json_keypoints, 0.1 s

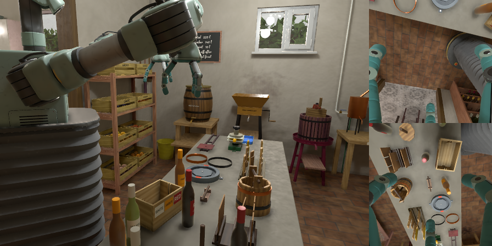R 456 -206 466, -1 0 -100, -13 99 0, 110, tips 0 -66 147, 54 31 147, -54 31 147. L 540 285 475, 0 0 -100, 0 -100 0, 142, tips 0 82 147, 71 -41 147, -71 -41 147. Base. Camera 124 -932 536, 40 89 -22, 91 -41 2
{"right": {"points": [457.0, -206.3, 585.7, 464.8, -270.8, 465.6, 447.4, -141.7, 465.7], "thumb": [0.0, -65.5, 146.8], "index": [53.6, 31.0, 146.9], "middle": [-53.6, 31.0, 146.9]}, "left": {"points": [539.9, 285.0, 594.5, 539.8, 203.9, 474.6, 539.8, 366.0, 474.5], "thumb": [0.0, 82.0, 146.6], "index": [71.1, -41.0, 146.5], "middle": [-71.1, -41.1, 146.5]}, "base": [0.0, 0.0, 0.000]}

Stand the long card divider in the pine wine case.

{"right": {"points": [489.1, -245.5, 535.3, 503.3, -299.9, 415.4, 474.9, -191.3, 415.2], "thumb": [0.0, -58.5, 146.8], "index": [43.6, 25.0, 146.9], "middle": [-43.6, 25.0, 146.9]}, "left": {"points": [540.6, 285.0, 594.1, 540.6, 204.0, 474.1, 540.5, 366.1, 474.1]}, "base": [-0.1, 0.0, 0.000]}
